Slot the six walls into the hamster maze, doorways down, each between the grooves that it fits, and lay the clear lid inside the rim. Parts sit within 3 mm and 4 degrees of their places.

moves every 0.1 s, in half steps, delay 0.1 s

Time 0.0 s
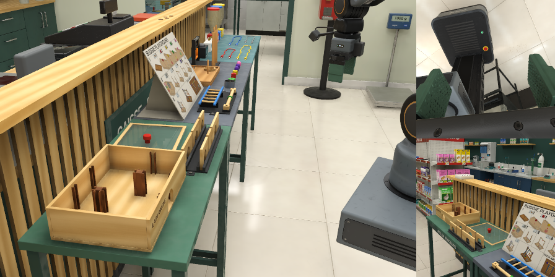C524 R597577539501600500556499583094e617495463

hold
B504500500
B514500500
B526500500
B538500500
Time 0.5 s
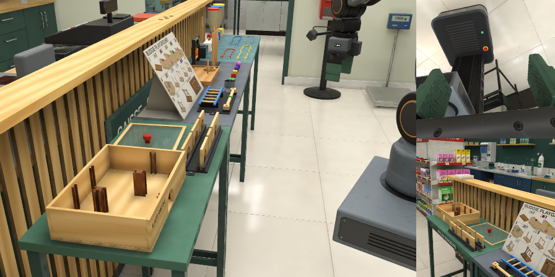C524 R594577541500600500556499583094e615495464

B548500500
B556500500
B560500500
B561500499
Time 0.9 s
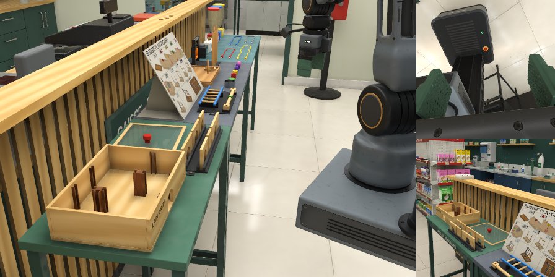C524 R575577554501600500556499583094e598495475

B559500499
B553500500
B545500500
B535500500
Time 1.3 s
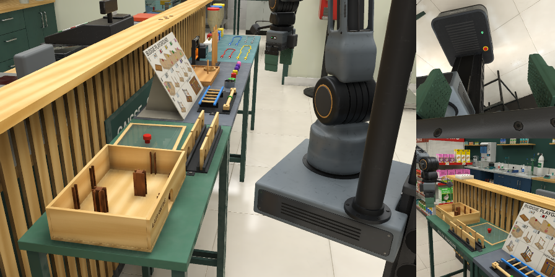C524 R554578568501600500556499583094e576495490

B523500500
B510500500
hold
hold
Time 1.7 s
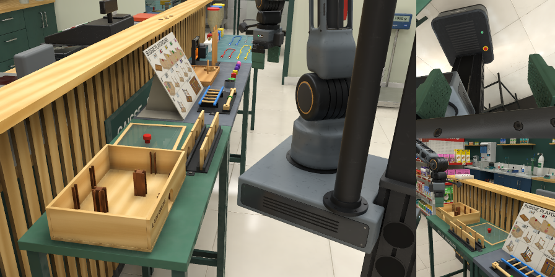C524 R547577573501600500556499583094e567495496

hold
hold
R493506492500506500460
R484516483500512500460
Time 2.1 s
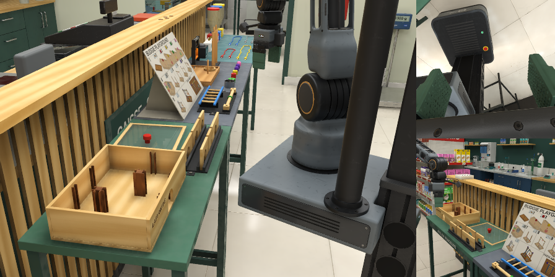C524 R547578572501600500557499582094e568495496

R465530470500522500460
R452542457500532500500
R440552445500540500461
R432558437499544502500
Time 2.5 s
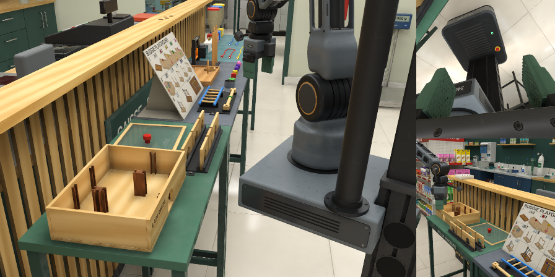C524 R539585565501600500572499569077e567495494

R429562435499546502500
R427564435500548500500
R429562435500548500500
R429562435499550502500
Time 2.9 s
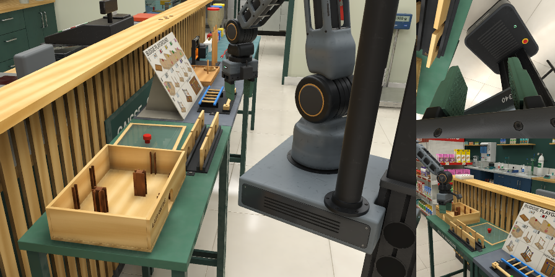C524 R523599550501600501592499540052e562495495

R431560436499548502500
R431560439499544502500
R438554444499540502500
R447546453499536502500
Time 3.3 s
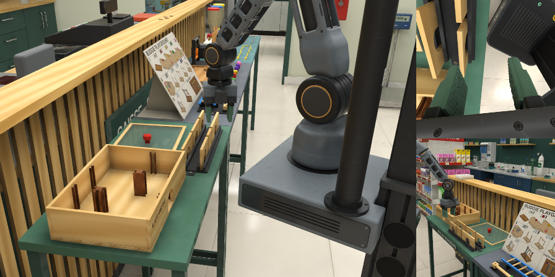C524 R508613536501600500600499506052e552498499

R457534464499528502500
R466526473499522502500
R478518481499514502500
R487512490500508500500
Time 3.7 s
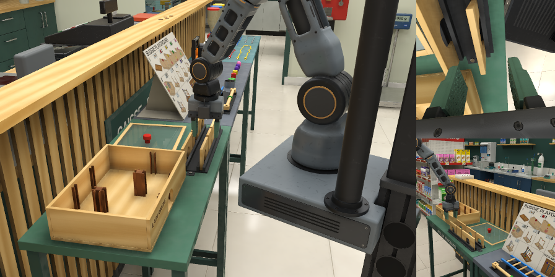C524 R499620528500600500599500485052e543501500

R494506495
hold
hold
hold
R502506510500500500474
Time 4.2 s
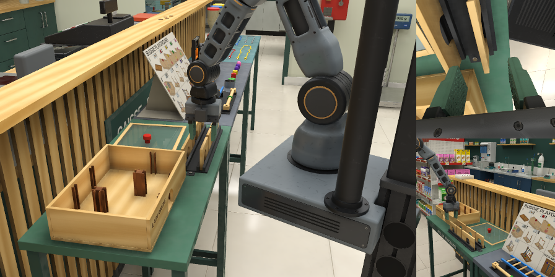C524 R498621527500600500599500483052e541502500

R503516517
R501528525
R501538527
R502542519
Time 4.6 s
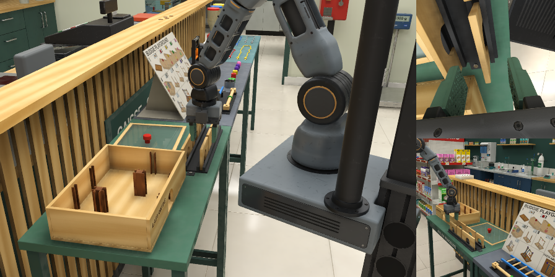C524 R498624530500600500599500483046e539504503

R502538510
R500526504
R499516502
R500508500
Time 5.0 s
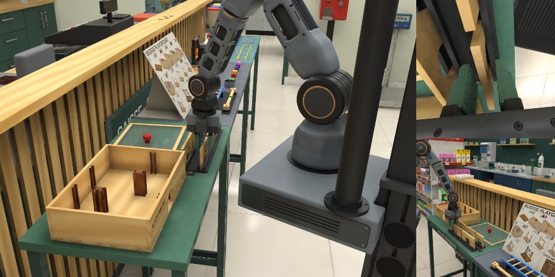C524 R499633533500600500599500483026e534509508

hold
hold
R500500500500500500474
hold
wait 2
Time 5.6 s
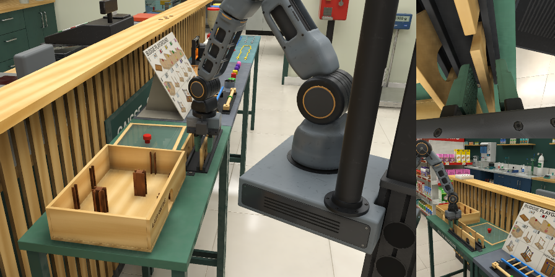C524 R498634533500600500599500483026e533509509

hold
hold
hold
hold
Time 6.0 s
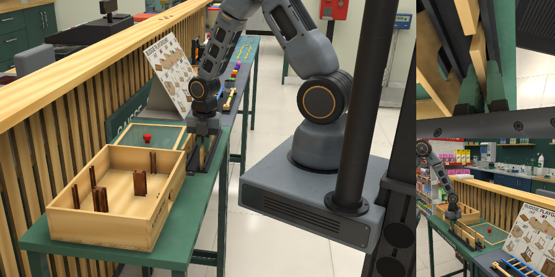C524 R498634533500600500599500483007e533509509

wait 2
R500486500
R500466500
R501438498
R499412497
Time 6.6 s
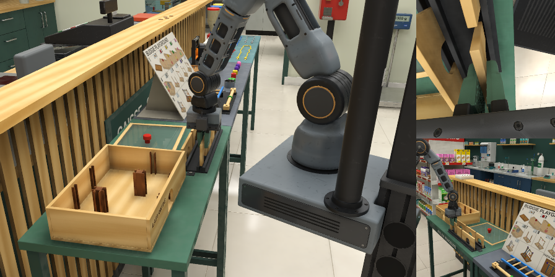C524 R499628533500600500599500483007e535507507

R493396488
R480398473
R454434443
R434476416498500499500
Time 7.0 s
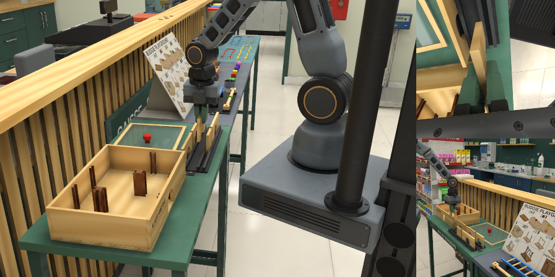C524 R495607529500600501599500483007e548499497

R420496403
R421502401
R421502401
R421502401
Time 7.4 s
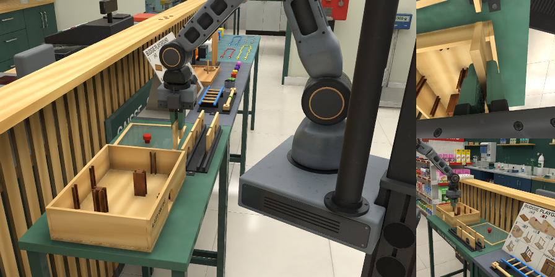C524 R479606508501600501599499483007e542500491

R420502398
R420502398
R420502398
R421502401
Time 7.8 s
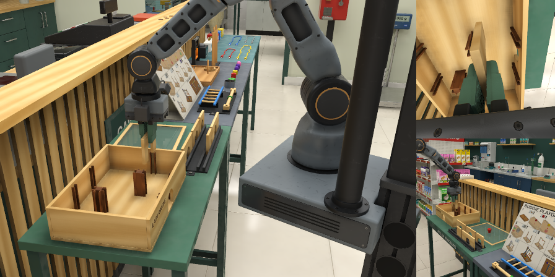C524 R461606485500600501599500483007e532504484

R421500401
R424502404
R429502411
R439504423
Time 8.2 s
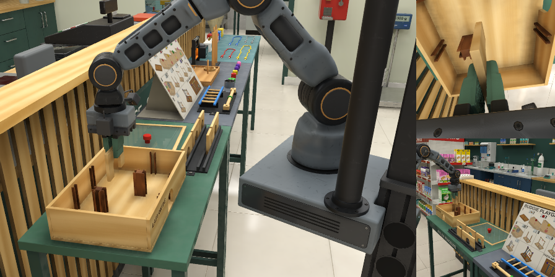C524 R445605464500600501599500483007e520513475

R453512440
R466520455
R479522475
R492520489
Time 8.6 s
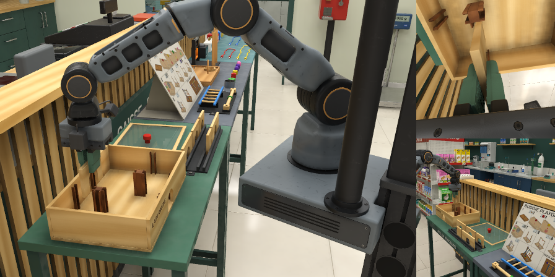C524 R435608452500600500599500483007e512522469

hold
R500504500
hold
hold
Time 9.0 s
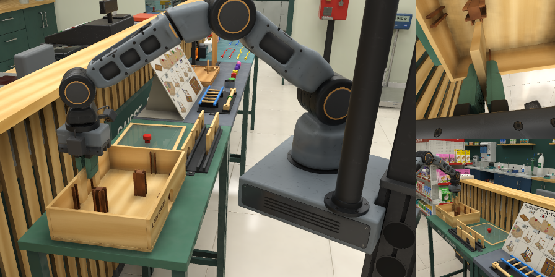C524 R435610451500600500599500483007e511524468

R497500501
R494502499
R494504499
R494504499
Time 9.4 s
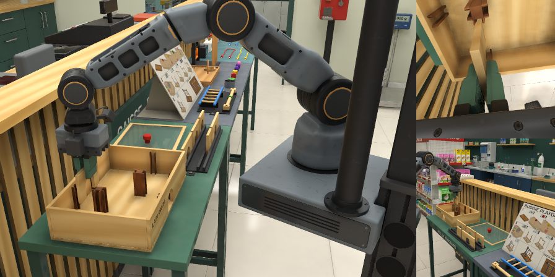C524 R434611451500600500599500483007e510525468

R496504500
R498508499
R501514498
R501518498
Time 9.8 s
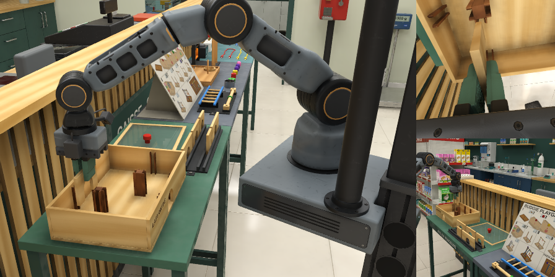C524 R433612451500600500599500483007e509526468

R501516498
R499512497
R499512497
R500516500
